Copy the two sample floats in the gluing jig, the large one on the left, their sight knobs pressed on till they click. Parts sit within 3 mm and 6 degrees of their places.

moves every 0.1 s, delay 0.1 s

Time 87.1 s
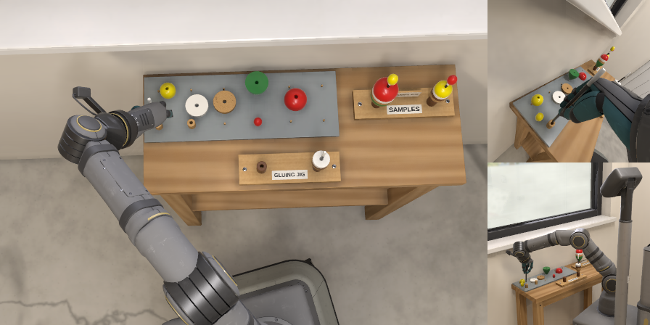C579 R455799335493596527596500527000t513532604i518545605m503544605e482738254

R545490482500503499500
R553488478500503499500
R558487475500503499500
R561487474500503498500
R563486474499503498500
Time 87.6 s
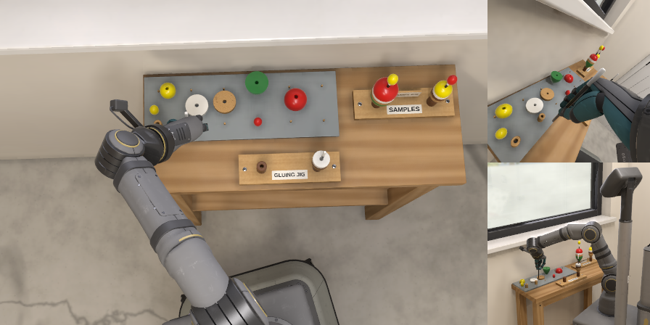C579 R473795327494596528597499524000t513532604i518545605m503544605e492729245

R562487474499503498500
R559487475499504498500
R554489477
R546490481499503498500
R535493486
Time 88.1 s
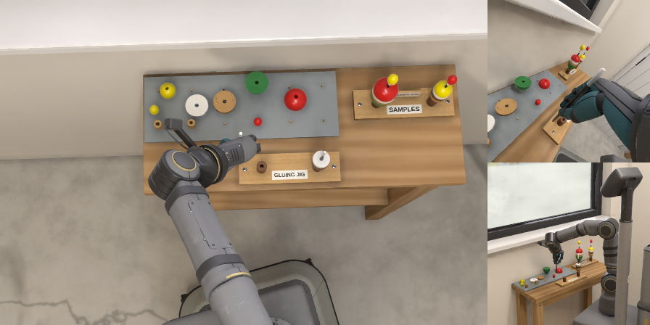C579 R496790318498596528598496520000t513532604i518545605m503544605e504724230

R524495490
R514497495500501499500
R507498498500501499500
hold
hold
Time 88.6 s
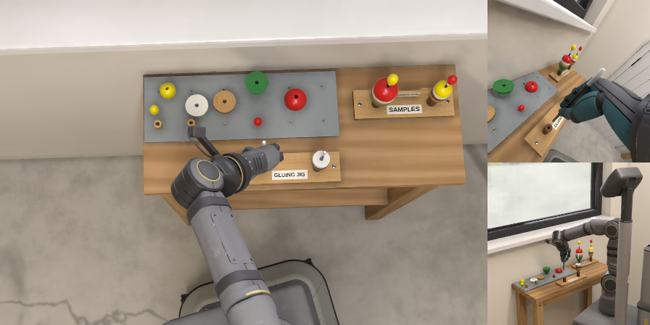C579 R504788314500596528598495519000t513532604i518545605m503544605e509724224

hold
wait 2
R500507499499500499500
R501515498
R501522498
R501524499
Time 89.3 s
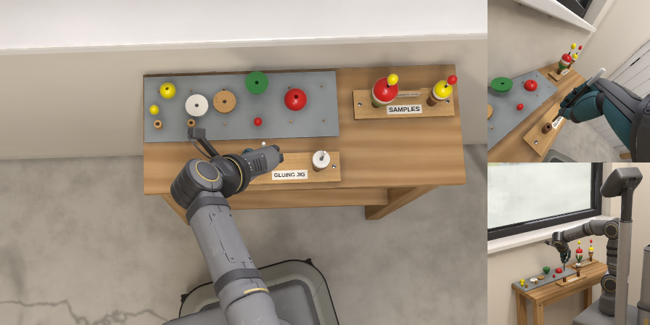C579 R505790314501596527598494518000t513532604i518545605m503544605e508724225

R500523500
R500520500
R500517500
R500514500
R500509501
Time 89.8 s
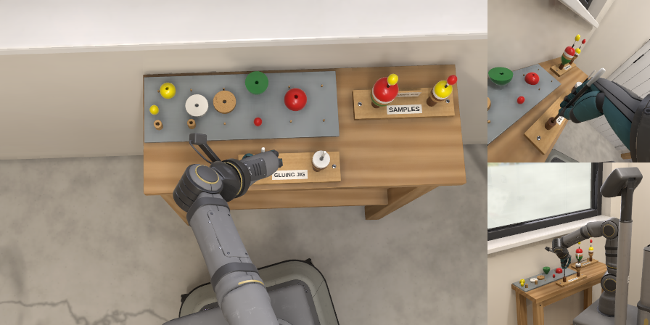C579 R505799313501596527598494518000t513532604i518545605m503544605e507724227

hold
hold
hold
hold
R501507500
R501514500
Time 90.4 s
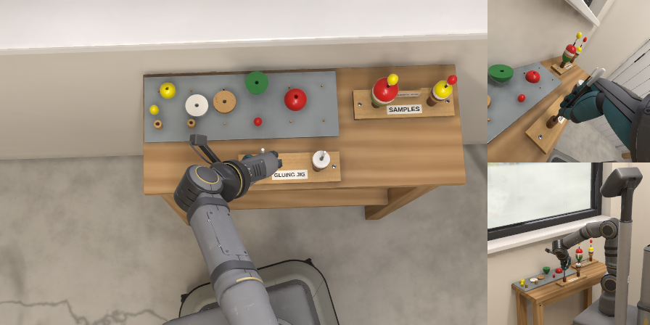C579 R504801313501596527598494518000t513532604i518545605m503544605e506724228

R501517500
R501514500t499501499
R500509500t500501500
Rt500499500i500501500m500501500
Rt500499500i500502500m500502500
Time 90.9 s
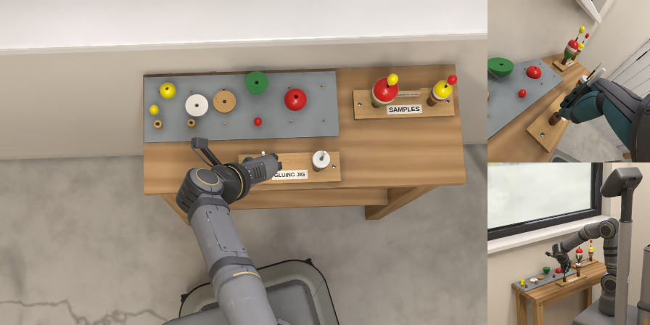C579 R505806313501596527598494518000t513532604i518545605m503544605e505724230

Rt500498500i500503500m500503500
Rt500497500i500503500m500503500
Rt500494500i500506500m500507500
Rt500492500i500509500m500510500
hold
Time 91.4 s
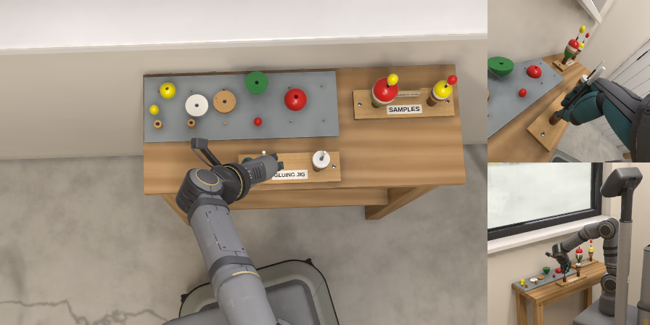C579 R505806313501596527598494518009t513528604i518550605m503549605e505724231

hold
hold
Rt500499500
R501499500
R502497494
R503495487
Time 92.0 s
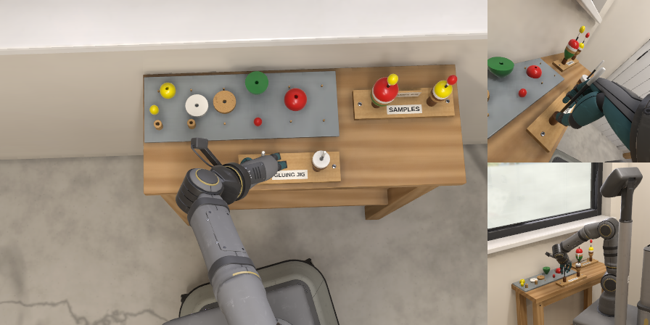C579 R505806313501596527598494518021t513523604i518556605m503556605e505724230

R504492480
R505491477
R504493482
hold
hold
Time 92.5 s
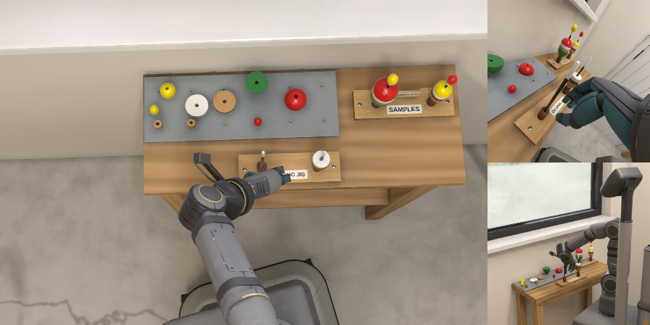C579 R506803306501596527598494518021t513523604i518556605m503556605e509724223

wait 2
Rt500499501i500502501
Rt499492502i499510503m500493495
Rt499481502i497521502m501484481
Rt500473500i496527499m501482468
Rt501474497i496523496m501489466
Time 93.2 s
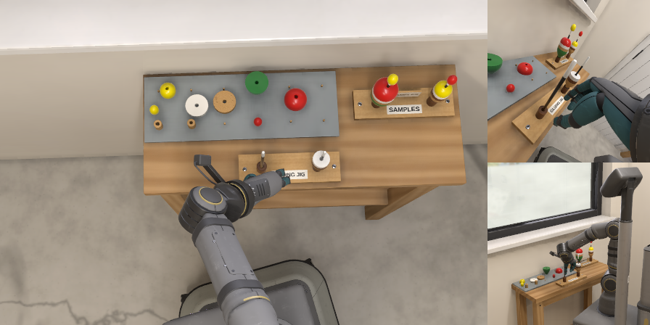C579 R506803305501596527598494518034t512511606i516570608m504545594e510724223

Ri498514497m501495475
Ri498506498m501498491
Ri499503499m501499495
hold
R495500499501500500500t500509501i500495501
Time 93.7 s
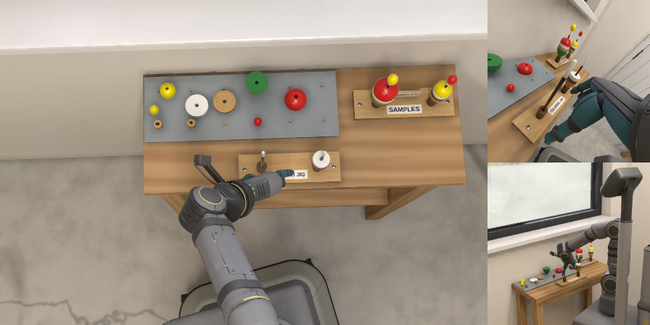C579 R506803305501596527598494518060t513490603i513589604m505537564e510724223

R485500496502501501500i500489501m500500499
R473501494505501501500t500509501i500492501
R464503493507502502500t500506500i500494500
R460504497508502502500t500502500
R461505504509502503500t500503500i500496500m500500498
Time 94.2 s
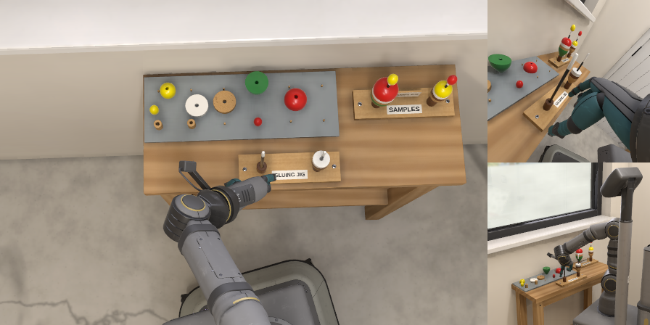C579 R498803304500595532598494517044t513501604i513579605m505537563e509724223

R467505515510501503500m499500500
R476505526511500504500t500504500i500496500m500500499
R487506538511500504500t500501500i500499500m500500501
R498506547512500504500
R509506555512499504500
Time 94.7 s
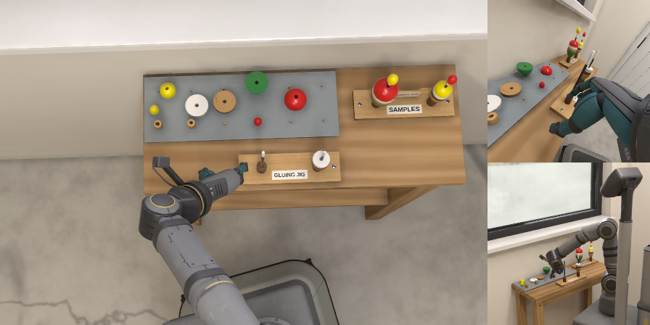C579 R487805312497589545599496515040t513504604i513575605m505537562e503724230

R518506561512498503500
R526505563512498503500
R531505563512498503500
R533505559511498503500
R533504554511498503500
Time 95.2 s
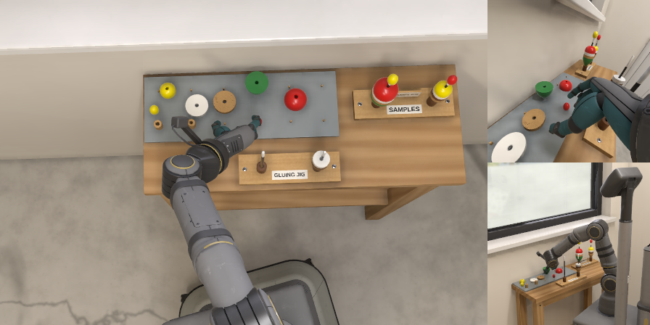C579 R494807336492581558599498516040t513503604i513575605m505537563e498727242

R529504544509497503500
R523503533509498503500
R516502520e496505509
R509500510504499501500
hold
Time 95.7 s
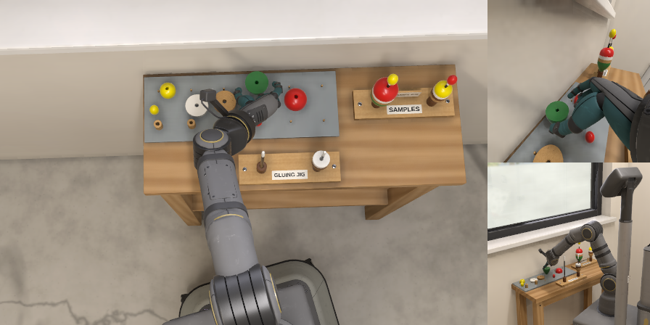C579 R503809351488574566598500518040t513503604i513575605m505537563e497730250

hold
hold
hold
R500504503501500500500
R500508506
R499512508
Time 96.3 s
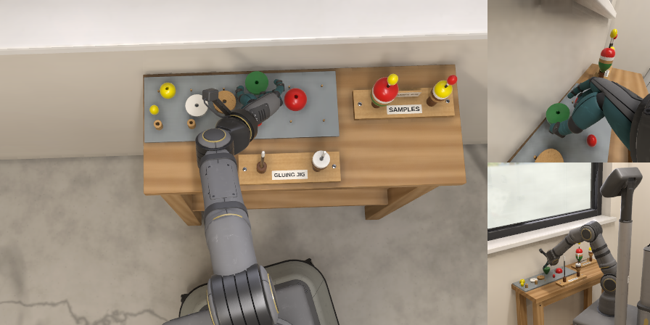C579 R504809351487573567598500519040t513503604i513575605m505537563e496731251

R499512508501501500500
R499510507
R499507505
R500504503
hold
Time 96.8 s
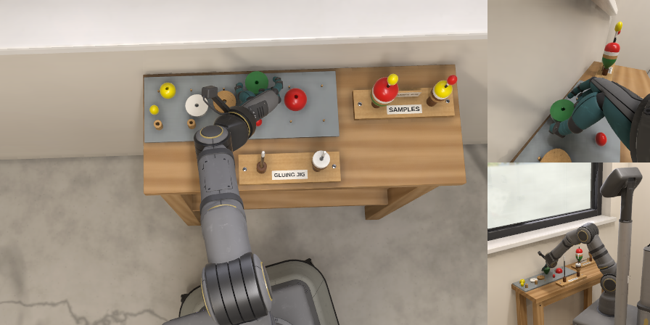C579 R503813354488572568598499518040t513503604i513575605m505537563e494733255

hold
Rt500502500i500496500
Rt500505500i500494500
hold
Rt500504500i500494500
Rt500504500i500494500
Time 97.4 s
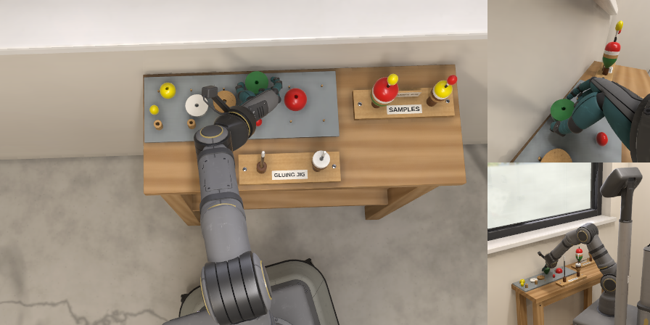C579 R503813354488572568598499518034t513507604i513570605m505537563e494733255

hold
Rt500504500i500495500
Rt499500500i500499500
Rt500505500i500496500m500500499
Rt500507499i500494499m500500497
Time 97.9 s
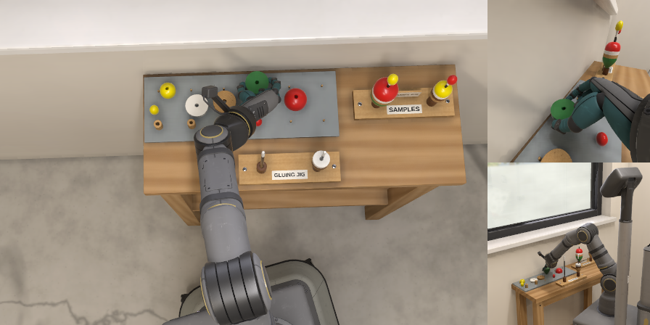C579 R503813354488572568598499518029t513509604i513565605m505537563e494733255

hold
Rt500508499i500493499m500500497
Rm500500497
hold
Rm500500497
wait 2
Rt500507500i501492499m500500498
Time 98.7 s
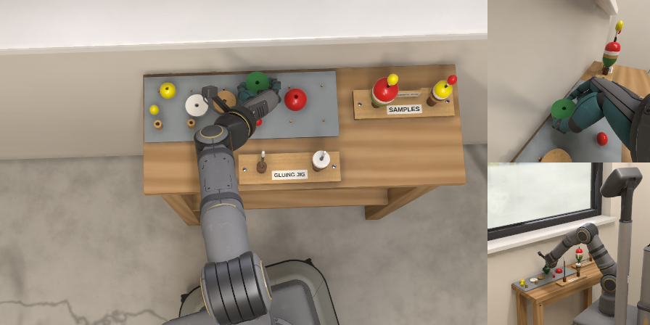C579 R503813354488572568598499518027t513511604i512564605m505537556e494733255

hold
R500501500
hold
hold
hold
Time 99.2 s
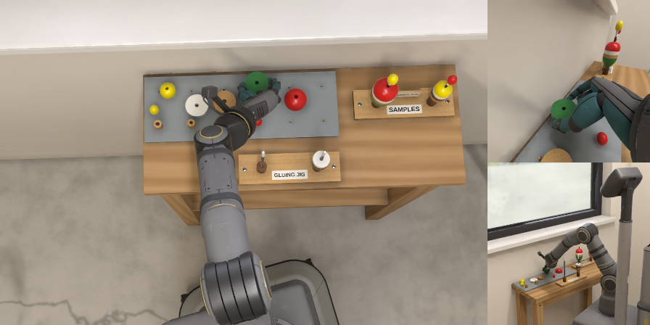C579 R503814354488572568598499518027t513511605i512564605m505537554e494733255

R500488501500502501500
R499475500500506501500
R499459497500510500500
R500449490499513500500
R500444478499515500500
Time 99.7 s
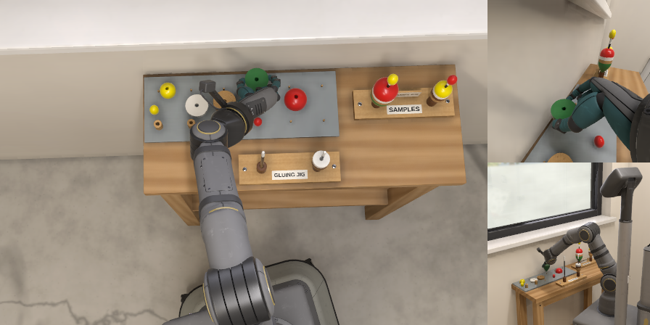C579 R503806354492572569599500511027t513510605i512564605m505537554e495732253

R501443466499517500500
R501445456499518500500
R502448449499519500500
R502453445499518500500
R503456442500518500500
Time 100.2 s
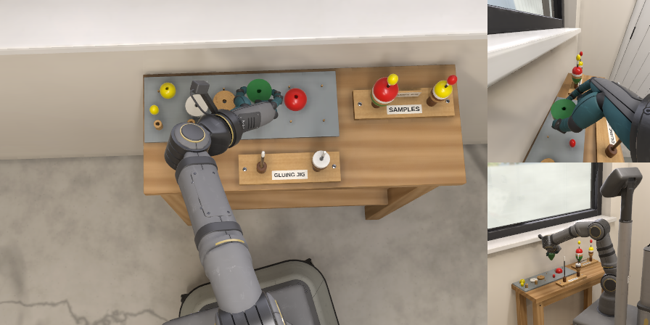C579 R504784339508573568599500489027t513510605i512564605m505537554e500726241

R502461440500516500500
R503465441500514500500
R503475449499511500500
R503484461499508500500
R502493476
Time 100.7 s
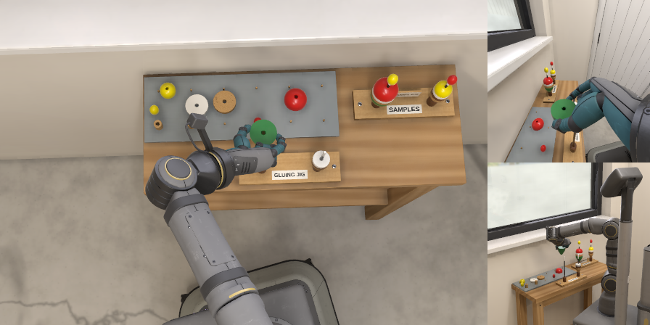C579 R505770317520572566595501470027t513510605i512564605m505537554e507724226

hold
hold
hold
hold
R500502502500501499500
R500505502
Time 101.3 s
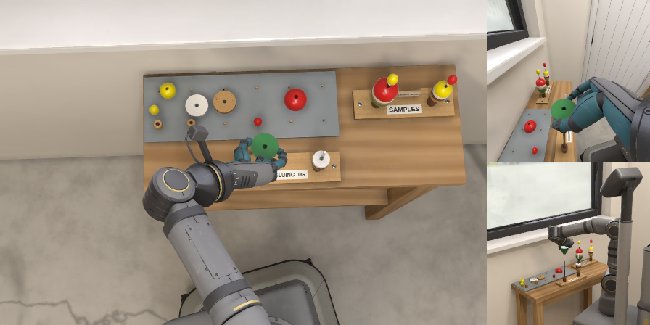C579 R506769312522573565595500468027t513510605i512564605m505537554e509724222

R500507502
R500508501
R501508501
R501508501
R501508501
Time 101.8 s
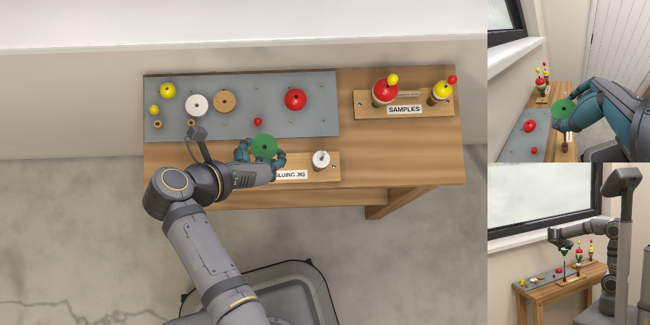C579 R506772313523573565594500467027t513510605i512564605m505537554e509724223

R501507501
R500505501
hold
hold
hold
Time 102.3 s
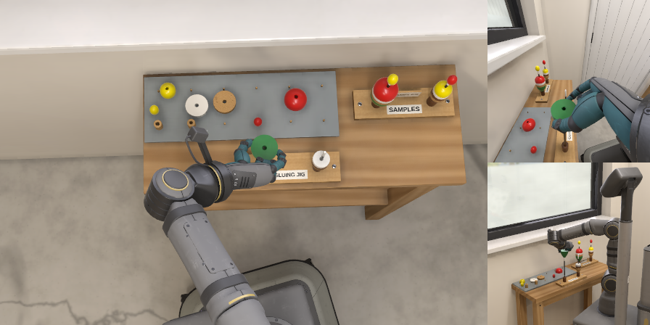C579 R506774313523573565594500467027t513510605i512564605m505537554e508724224

R501509500
R501519500
R501534500
R500545500
R500553500
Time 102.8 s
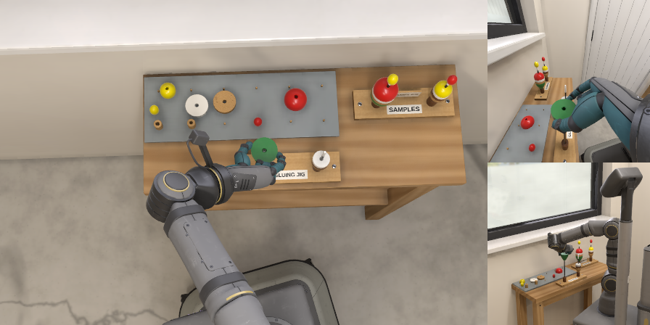C579 R506780313523572565594500467027t513510605i512564605m505537554e508724225

R500556500
R500552500
R500544500
R500533500
R500522500t500506500i501495500
